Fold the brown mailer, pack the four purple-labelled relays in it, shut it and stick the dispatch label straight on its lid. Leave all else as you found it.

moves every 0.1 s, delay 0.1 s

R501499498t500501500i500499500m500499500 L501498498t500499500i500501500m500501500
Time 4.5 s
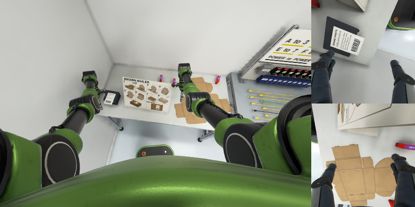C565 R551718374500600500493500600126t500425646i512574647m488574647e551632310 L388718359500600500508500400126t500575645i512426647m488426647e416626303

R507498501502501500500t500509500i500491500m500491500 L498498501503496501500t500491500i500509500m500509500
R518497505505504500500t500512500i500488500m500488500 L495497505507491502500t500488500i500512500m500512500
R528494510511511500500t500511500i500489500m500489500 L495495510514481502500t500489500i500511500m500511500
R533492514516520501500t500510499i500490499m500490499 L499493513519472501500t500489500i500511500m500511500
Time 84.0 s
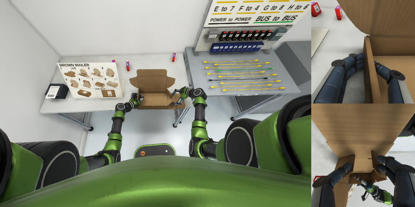C565 R535712357438579497510504401053t500468644i512537647m488539647e553655258 L462717369511552585599499488004t500517643i512496646m488497647e441655245

R494499501t500510498i500486497m500484497
R494499501t500501501i500494499m500492499
R491500501500500501500t500491504i500504502m500502502
R488500500500500503500t500488504i500508503m500506502
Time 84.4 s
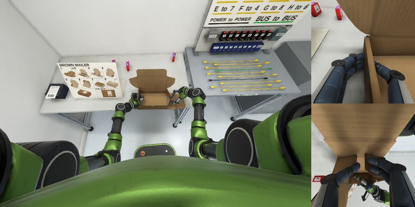C565 R533712358438579497510504401019t500485641i512519644m488521644e553655258 L462717369511552585599499488004t500517643i512496646m488497647e441655245

R484500500501500505500t500479503i500519502m500517502 Lt500477488i500520488m500518491
R481500500501501506500
R478500500501501506500t500487500m500512500
R476500499501501507500i500506500m500507500
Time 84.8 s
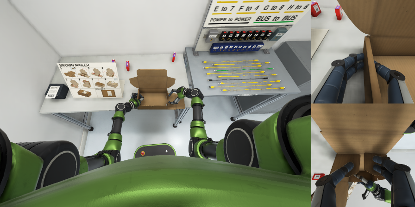C565 R528712358435576497510505401051t500466646i512534647m488534647e553655258 L462717369511552585599499488004t500517643i512496646m488497647e441655244

R475500499502501507500t500496500i500503500
R475500500502501508500i500502500
R476500500502501507500i500502500
R478500500502501507500t500498500
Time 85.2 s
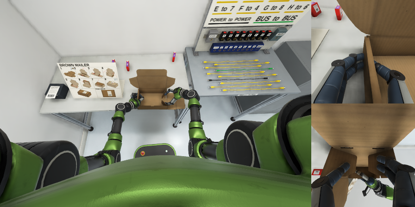C565 R519712358428570499508508401063t500460645i512540647m488540647e552655257 L462717369511552585599499488004t500517643i512496646m488497647e441655245

R481500500501501506500m500502500
R484500500501501505500
R489500500
R494500499
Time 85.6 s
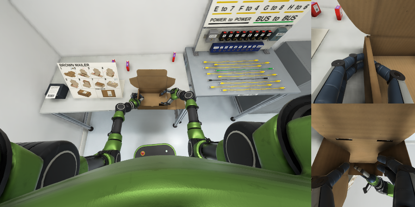C565 R513712359424565501507509401065t500459645i512541647m488540647e552655257 L462717369511552585599499488004t500517643i512496646m488497647e441655245

hold
hold
R510497499499499495500
R521492500498498490500t500497500i500502500m500503500
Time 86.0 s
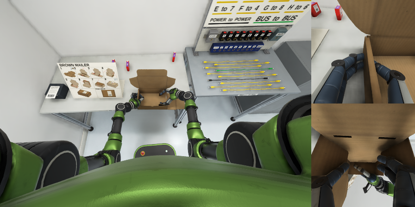C565 R512712359423564501506510401065t500459645i512541647m488540647e552655257 L462717369511552585599499488004t500517643i512496646m488497647e441655245

R537484500497497485500t500495500i500505500m500505500
R547476499497497483500t500493500i500507500m500507500
R552467497498498487500t500494500m500507500
R548462495498499492500t500495500
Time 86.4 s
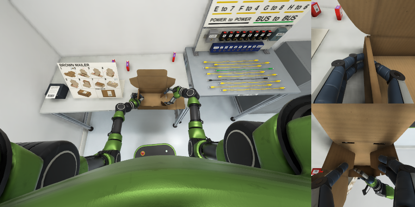C565 R522708359433574497510506401073t500455645i512545647m488544647e552655257 L462717369511552585599499488004t500517643i512496646m488497647e441655245

R533471496t500498500m500502500
R517484497
hold
R500498499 Lt500476488m500517492
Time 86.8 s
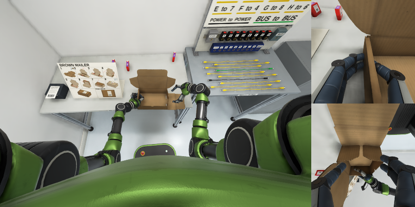C565 R535698357438579496511504401081t500451645i512548647m488548647e553655258 L462717369511552585599499488004t500517643i512496646m488497647e441655245

hold
hold
hold
B500501499
B498510491
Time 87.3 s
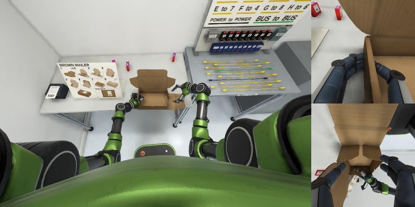C565 R535698357438579495511503401081t500451645i512548647m488548647e553655258 L462717369511552585599499488004t500517643i512496646m488497647e441655245

B496525476
B494539462
B494544456
B494541461
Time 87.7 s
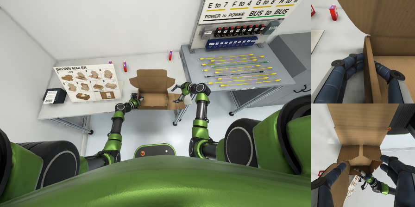C565 R533698357438578495512503401081t500451645i512548647m488548647e553655259 L460717369511552584599499488004t500517643i512496646m488497647e441655244

B496528473
hold
hold
hold
